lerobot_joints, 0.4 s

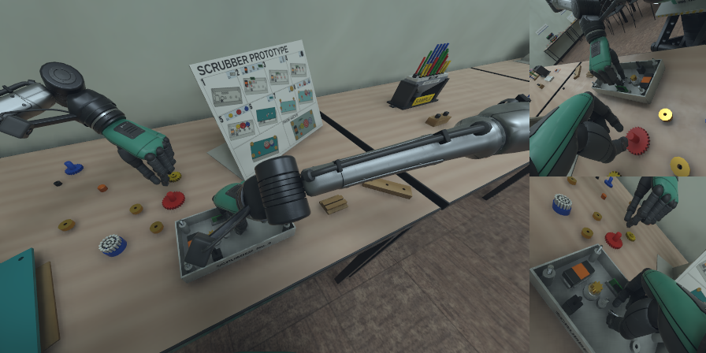R joints 127 28 -110 127 60 -52 68, 435 65 22, -1 0 -100, 71 70 0, 4, tips 15 33 125, 15 61 126, 6 43 74, -10 41 66, -22 40 59. L joints 101 62 -76 89 128 -90 -76, 519 241 74, -8 -7 -99, 26 96 -9, 1, tips 15 -35 124, 16 -59 125, 6 -43 74, -10 -40 66, -21 -39 59. Torso joints 92. Base. Head 0 26. Camera 243 0 372, 70 0 -72, 0 -100 0
{"right_j1.pos": 127.4, "right_j2.pos": 28.1, "right_j3.pos": -109.6, "right_j4.pos": 126.6, "right_j5.pos": 60.1, "right_j6.pos": -52.2, "right_j7.pos": 68.0, "right_grip.pos": 5, "right_thumb_x.pos": 15.4, "right_thumb_y.pos": 32.8, "right_thumb_z.pos": 124.7, "right_index_x.pos": 15.4, "right_index_y.pos": 61.0, "right_index_z.pos": 125.6, "right_middle_x.pos": 6.4, "right_middle_y.pos": 43.4, "right_middle_z.pos": 74.1, "right_ring_x.pos": -10.2, "right_ring_y.pos": 40.7, "right_ring_z.pos": 65.8, "right_little_x.pos": -21.7, "right_little_y.pos": 39.5, "right_little_z.pos": 59.2, "left_j1.pos": 101.2, "left_j2.pos": 62.4, "left_j3.pos": -76.0, "left_j4.pos": 88.9, "left_j5.pos": 127.7, "left_j6.pos": -89.7, "left_j7.pos": -76.3, "left_grip.pos": 1, "left_thumb_x.pos": 14.9, "left_thumb_y.pos": -34.5, "left_thumb_z.pos": 124.1, "left_index_x.pos": 15.7, "left_index_y.pos": -58.7, "left_index_z.pos": 125.1, "left_middle_x.pos": 6.5, "left_middle_y.pos": -43.1, "left_middle_z.pos": 73.7, "left_ring_x.pos": -9.9, "left_ring_y.pos": -40.4, "left_ring_z.pos": 65.7, "left_little_x.pos": -21.0, "left_little_y.pos": -39.1, "left_little_z.pos": 59.1, "t1.pos": 92.1, "forward.pos": 0.0, "left.pos": 0.0, "turn_left.pos": 0.0, "pan.pos": 0.0, "tilt.pos": 25.6}

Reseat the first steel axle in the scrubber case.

{"right_j1.pos": 126.7, "right_j2.pos": 27.9, "right_j3.pos": -110.0, "right_j4.pos": 126.5, "right_j5.pos": 58.9, "right_j6.pos": -52.0, "right_j7.pos": 68.4, "right_grip.pos": 5, "right_thumb_x.pos": 15.4, "right_thumb_y.pos": 32.9, "right_thumb_z.pos": 124.7, "right_index_x.pos": 15.7, "right_index_y.pos": 61.5, "right_index_z.pos": 125.5, "right_middle_x.pos": 6.4, "right_middle_y.pos": 43.4, "right_middle_z.pos": 73.7, "right_ring_x.pos": -10.2, "right_ring_y.pos": 40.7, "right_ring_z.pos": 65.4, "right_little_x.pos": -21.3, "right_little_y.pos": 39.6, "right_little_z.pos": 58.7, "left_j1.pos": 101.2, "left_j2.pos": 62.4, "left_j3.pos": -76.0, "left_j4.pos": 88.8, "left_j5.pos": 127.7, "left_j6.pos": -89.7, "left_j7.pos": -76.4, "left_grip.pos": 1, "left_thumb_x.pos": 14.8, "left_thumb_y.pos": -34.7, "left_thumb_z.pos": 124.1, "left_index_x.pos": 15.3, "left_index_y.pos": -58.7, "left_index_z.pos": 125.1, "left_middle_x.pos": 6.4, "left_middle_y.pos": -43.0, "left_middle_z.pos": 73.0, "left_ring_x.pos": -10.0, "left_ring_y.pos": -40.4, "left_ring_z.pos": 65.4, "left_little_x.pos": -21.4, "left_little_y.pos": -39.2, "left_little_z.pos": 58.7, "t1.pos": 92.2, "forward.pos": -0.1, "left.pos": -0.1, "turn_left.pos": 0.0, "pan.pos": 0.0, "tilt.pos": 25.7}
